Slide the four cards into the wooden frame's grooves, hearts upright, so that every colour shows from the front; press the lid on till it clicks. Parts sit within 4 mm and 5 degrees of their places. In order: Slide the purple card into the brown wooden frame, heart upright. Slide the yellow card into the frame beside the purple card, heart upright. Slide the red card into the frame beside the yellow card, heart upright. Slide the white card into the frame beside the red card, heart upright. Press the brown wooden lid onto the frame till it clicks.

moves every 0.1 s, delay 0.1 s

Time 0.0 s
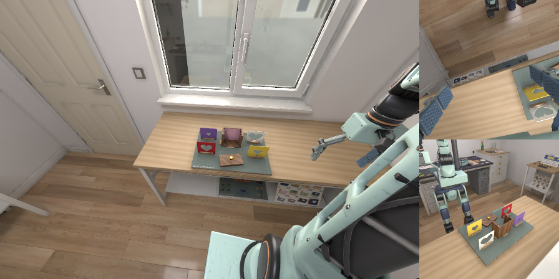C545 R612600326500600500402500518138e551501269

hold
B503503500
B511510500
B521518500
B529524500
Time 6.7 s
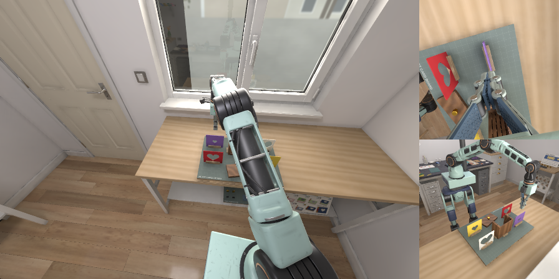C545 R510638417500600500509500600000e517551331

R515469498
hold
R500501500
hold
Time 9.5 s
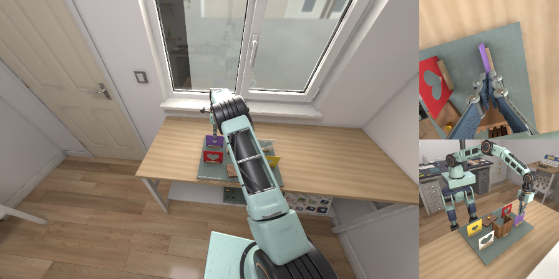C545 R509656417500600501510499600001e516557334

hold
hold
R501494500
R500486500
R500473500
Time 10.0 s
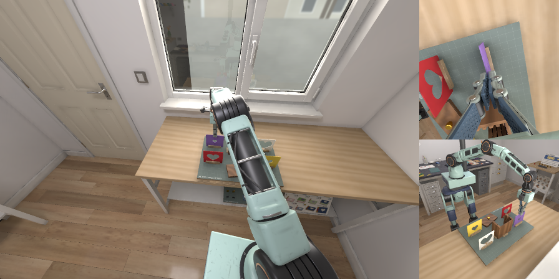C545 R509655417500600501510499600001e516557334

R500462499
R501453499
R503450499
R513452499
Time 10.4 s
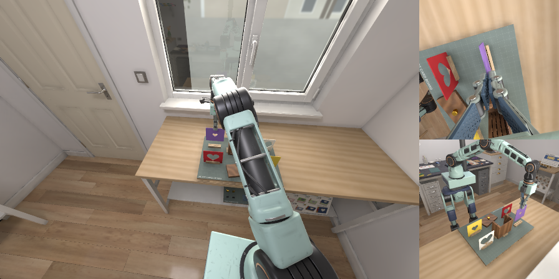C545 R509638417500600501510499600001e517550331

R525459496
R539473495499500500500
R548488494
R552499494
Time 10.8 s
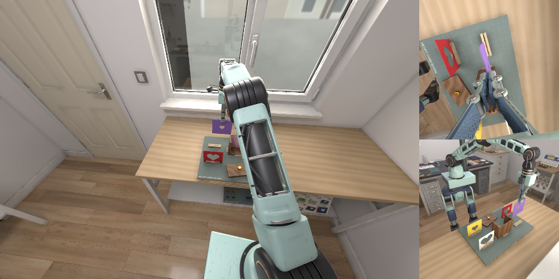C545 R522623416500600501509499600001e523542328

R552502493
R548502494
R542503495
R531502496
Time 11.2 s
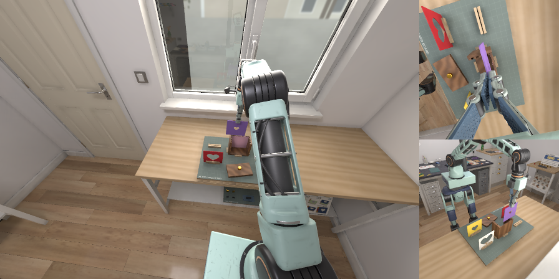C545 R544623413500600500509500600001e532538327

R518501498
R508500499
hold
hold
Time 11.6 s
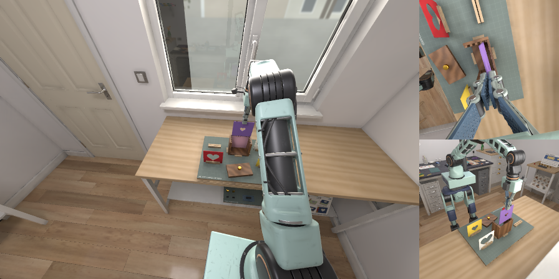C545 R551624412500600500509500600001e536537327

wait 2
R499502501
R498504502
R498505502
R499505501
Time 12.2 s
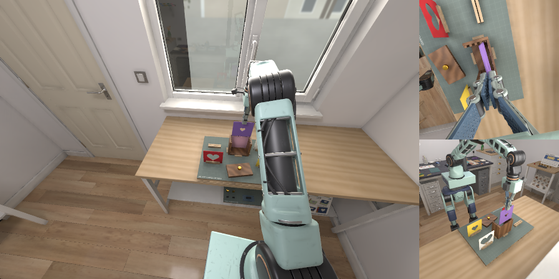C545 R550625413500600500509500600001e536538327

R500504500
R500504500
R500504500
R500504500
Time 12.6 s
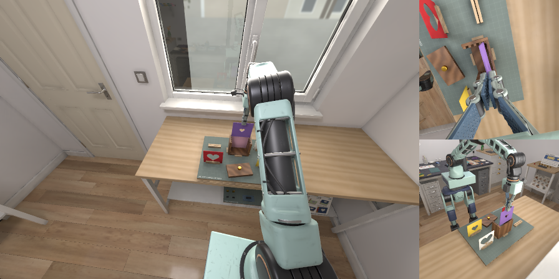C545 R550626413500600500509500600001e536538328

R500503500
hold
hold
hold
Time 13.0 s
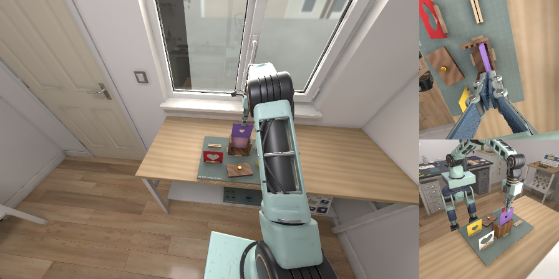C545 R550628413500600500509500600001e536539328

R500504500
R500509500
R500518500
R500526500
R500532501
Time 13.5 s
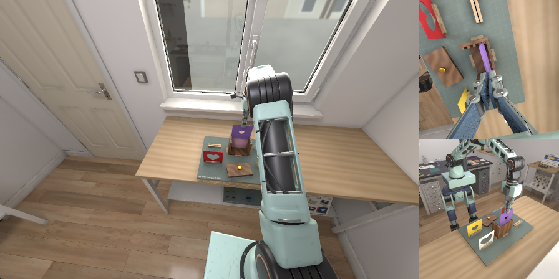C545 R550632413500600500509500600001e536540329

R500533500
R500532500
R500529500
R500521500
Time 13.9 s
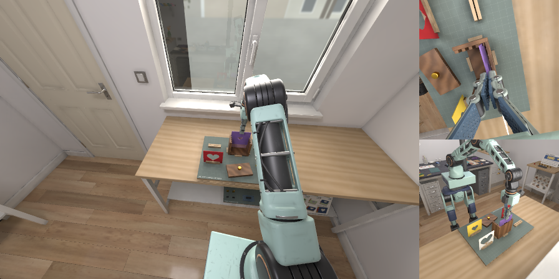C545 R550646413500600500510500600001e535545332

R500513500
R500505500
hold
hold
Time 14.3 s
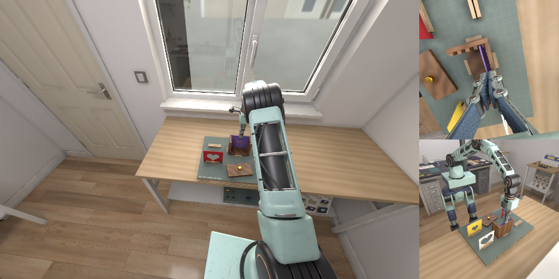C545 R550652413500600500509500600001e535547333

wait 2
R500499500500500500540
R500498500500500500540
R500496500500500500540
R500494500500500500540
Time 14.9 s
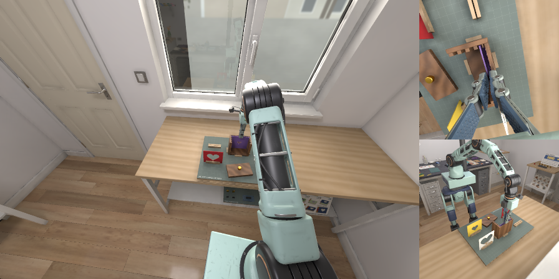C545 R550652413500600500509500600011e535547333

R502489498500500500540
R506485494499500500532
R517487483
R527493474500500500500
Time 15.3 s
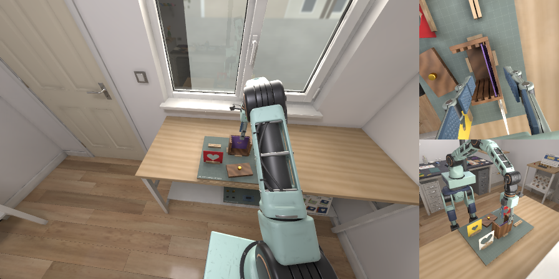C545 R551647412500600500509500600067e536545332

R533497467
R535499464
R537501463
R537501464
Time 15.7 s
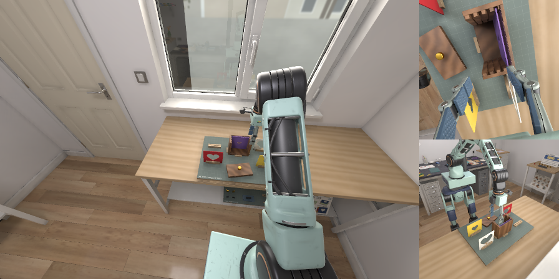C545 R565645399500600500509500600070e541534325

R536501464
R535501465
R532504468
R527507474
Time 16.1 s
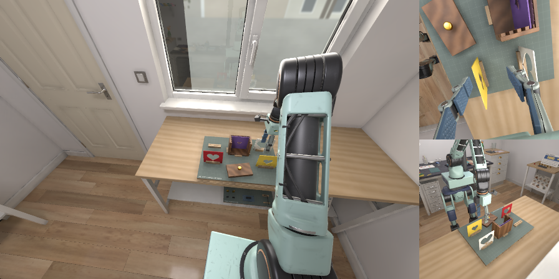C545 R580646384500600500509500600070e548526318

R516510484
R506511494
R501507499
hold
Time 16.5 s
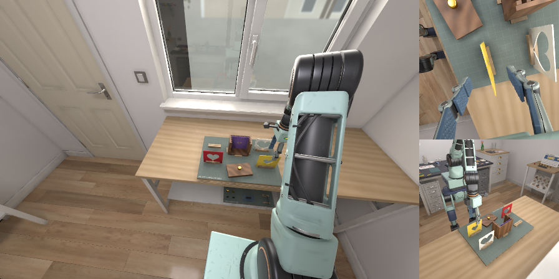C545 R588650376500600500509500600070e552525316

R500500500
hold
R500502500500500500460
R500508500500500500460
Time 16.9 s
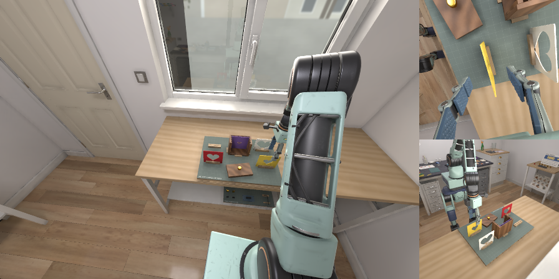C545 R588650376500600500509500600070e552526317

R499514500500500500460
R499515500500500500460
R499511500500500500460
R500506500500500500465
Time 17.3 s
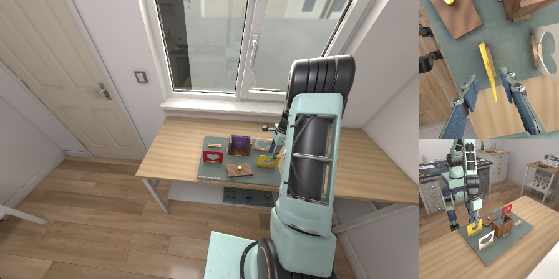C545 R588655376500600500509500600035e552528319

R500502500
hold
hold
R500494500
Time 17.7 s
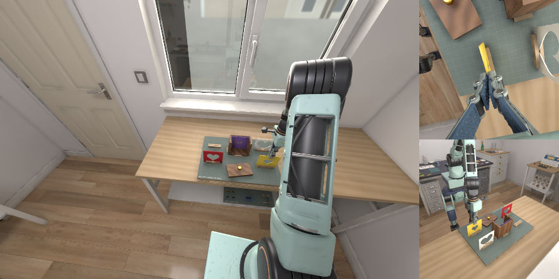C545 R588657376500600500509500600001e552529319

R500487500
R500475500
R499464500
R499455500
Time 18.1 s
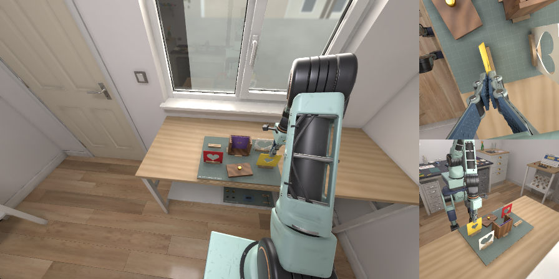C545 R588651376500600500509500600001e552526317

R499451500
R493451507
R484458514
R474471524
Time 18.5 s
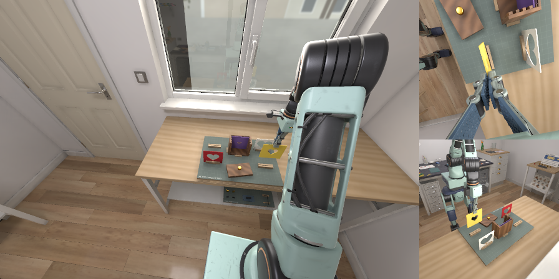C545 R587631377500600500509500600001e549519309

R466486530
R462497534
R461501536
R462503535
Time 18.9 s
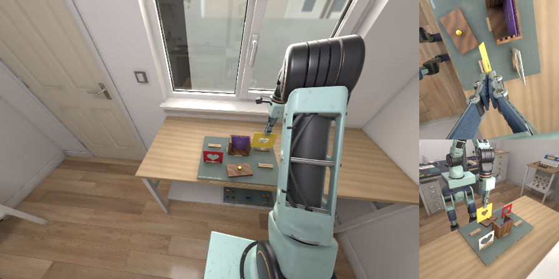C545 R573622389501600499509501600001e543521312

R462503534
R465503531
R469502527
R478501519
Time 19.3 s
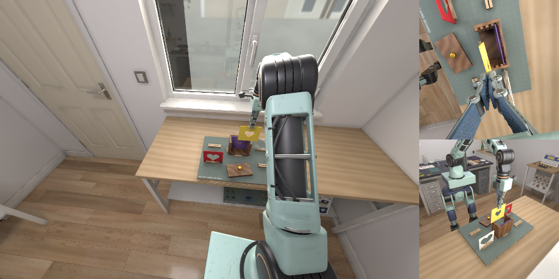C545 R557623403501600499509501600001e538530321

R487501512
R495500505
R498500502
hold
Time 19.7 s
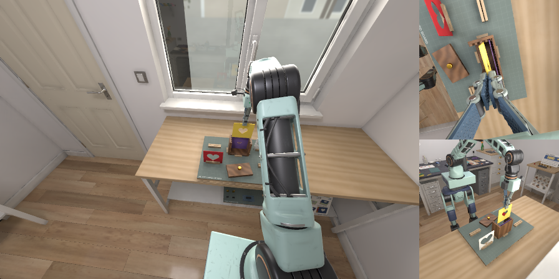C545 R550624409500600499509500600001e536534325

R500500500
hold
R500502500
R499504500
R499506500
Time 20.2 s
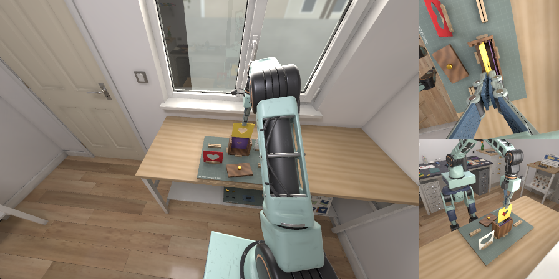C545 R550624409500600500509500600001e536534325

R500505500
R500505500
R500504500
R500504500
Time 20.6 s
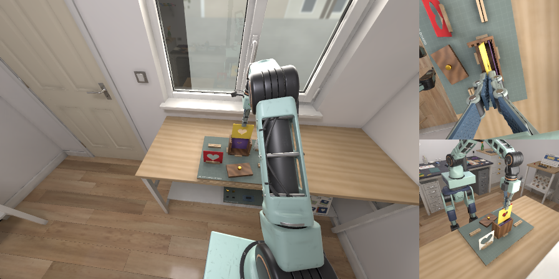C545 R550626409500600500509500600001e535535325

R500504500
R500503500
hold
R500500500
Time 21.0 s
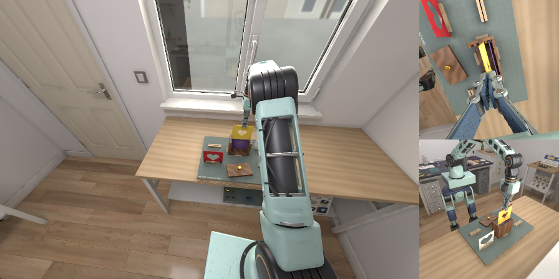C545 R550628409500600500509500600001e535535325

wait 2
R500503500
R500508500
R500516500
R500524500
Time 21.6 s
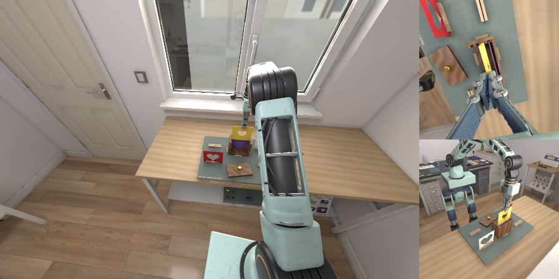C545 R550630409500600500509500600001e535536326

R500530501
R500533500
R500532500
R501529500
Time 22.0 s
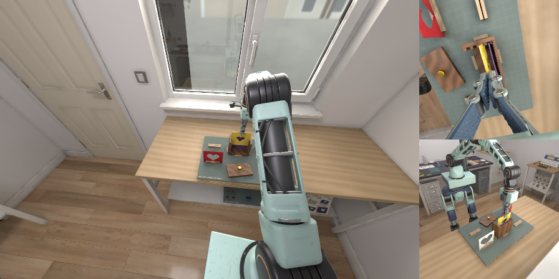C545 R550644409500600499509501600001e535540329

R501522500
R500515500
R499506500
hold
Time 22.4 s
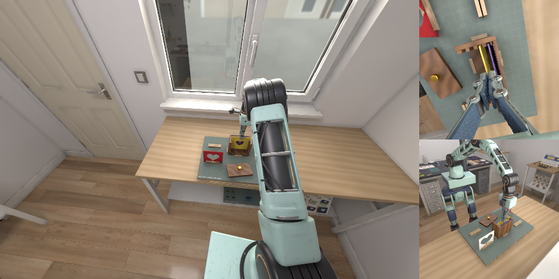C545 R550652409500600500509500600001e535544331

hold
hold
R500499500500500500540
R500498500500500500540
R500496500500500500540
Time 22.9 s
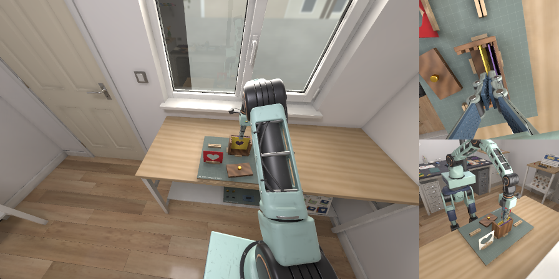C545 R550652409500600500509500600005e535544331

R500494500500500500540
R498489499500500500540
R494485496
R482487489e486486490
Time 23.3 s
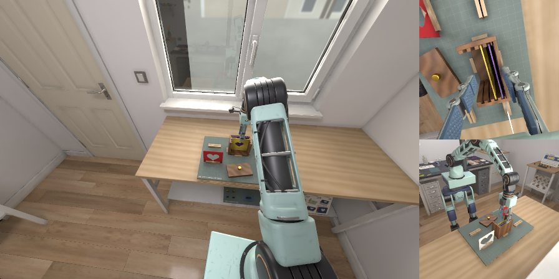C545 R549649409500600500509500600058e535542330

R469493482
R460497479
R458499477
R457501475
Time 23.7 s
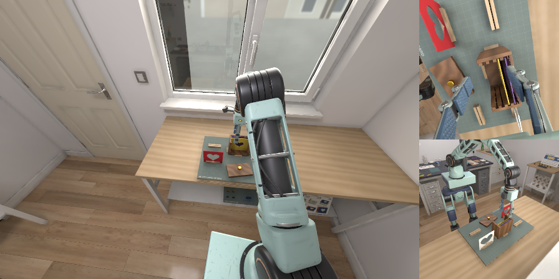C545 R538645402500600500509500600069e528535324

R457501475
R458501476
R458501476
R463504479
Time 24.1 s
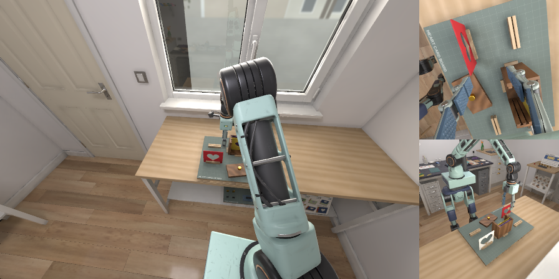C545 R519646391501600500509500600069e518529317

R469507483
R482510490
R492510496
R498507499
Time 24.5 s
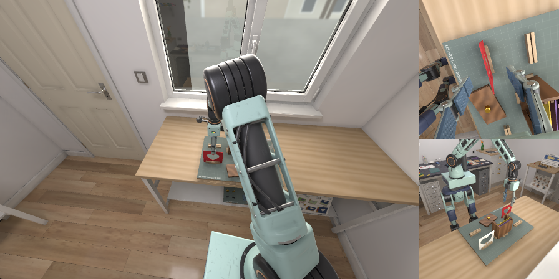C545 R506649384501600500509500600069e512528313

hold
hold
hold
R501507500500500501460
